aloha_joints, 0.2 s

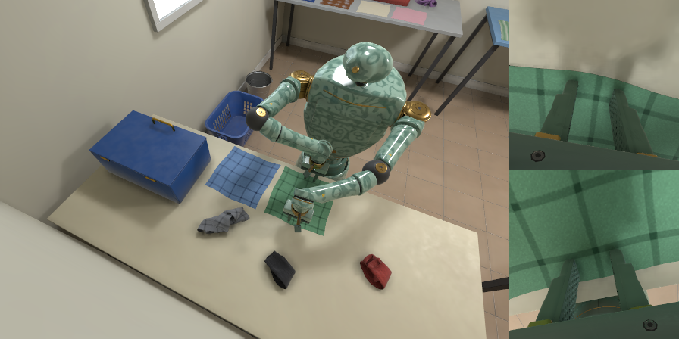R joints 111 18 -111 123 -121 84 -99, 375 -45 13, 1 0 -100, 0 -100 0, 32. L joints 95 -9 -87 42 113 -103 84, 611 -42 13, -1 -1 -100, 1 -100 1, 32. Torso joints 203. Base. Camera 1031 -47 960, -51 -23 -83, -42 91 1
[1.654, -0.154, -1.521, 0.738, 1.973, -1.804, 1.462, 0.29, 1.930, 0.317, -1.944, 2.153, -2.112, 1.471, -1.728, 0.29, 0.203, 0.000, 0.000, 0.000]

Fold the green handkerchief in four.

[1.649, -0.157, -1.521, 0.726, 1.966, -1.796, 1.451, 0.29, 1.924, 0.314, -1.949, 2.148, -2.118, 1.468, -1.725, 0.29, 0.202, 0.000, 0.000, 0.000]
